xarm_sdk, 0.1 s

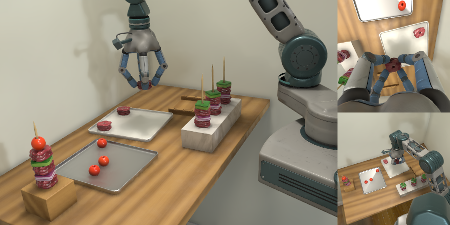R 564 174 157, 1 0 -100, 82 -57 1, 34, tips 0 -26 157, 29 0 157, 0 27 157, -30 0 157. Base. Camera -252 828 507, 68 -62 -40, -69 -72 -5
arm.set_servo_cartesian([564.3, 174.3, 156.5, 179.6, -0.2, 55.4])
arm.set_gripper_position(182)
arm.move_thumb(0.0, -26.4, 157.4)
arm.move_index(28.9, 0.0, 157.3)
arm.move_middle(0.0, 26.9, 157.3)
arm.move_ring(-30.0, 0.0, 157.5)
base.move(0.0, 0.0, 0.0)

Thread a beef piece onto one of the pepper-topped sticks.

arm.set_servo_cartesian([524.6, 160.5, 185.5, 180.0, 0.3, 55.4])
arm.set_gripper_position(103)
arm.move_thumb(0.0, -22.2, 156.4)
arm.move_index(22.6, 0.0, 155.3)
arm.move_middle(0.0, 22.4, 155.6)
arm.move_ring(-23.4, 0.0, 155.4)
base.move(0.2, 0.0, 0.0)
